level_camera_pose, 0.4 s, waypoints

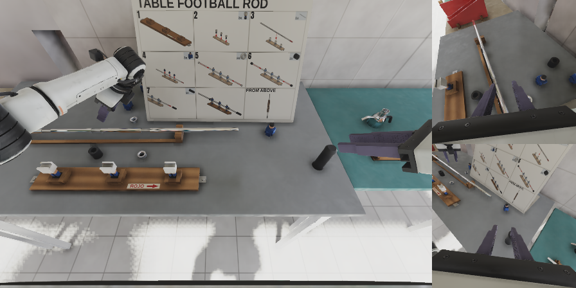R 332 365 288, -40 71 58, 82 0 57, 38. L -380 448 489, -62 77 14, 25 3 97, 46. Base. Head 0 52. Camera 1351, 0 79 62, 100 0 0
R583591322460571558582500557038 L405612372438577514525503597046 B500500500 E500500

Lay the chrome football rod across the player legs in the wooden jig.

L408621366429571499499500600046
